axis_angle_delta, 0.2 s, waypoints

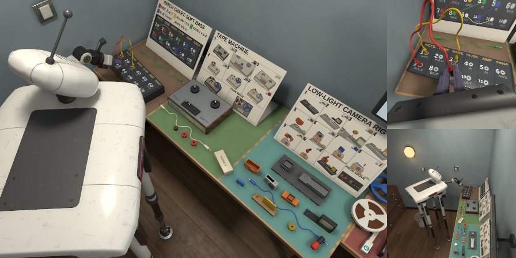R 748 4 140, 55 -49 -67, -50 -84 21, 10. Base. Camera -401 -349 1129, 58 -2 -82, -5 -100 -1

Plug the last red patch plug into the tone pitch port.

position: 3.2 0.8 -1.0; rotation: -0.02 -0.83 -0.55 15.0; gripper: 0.0
base: 0.0 0.0 0.0
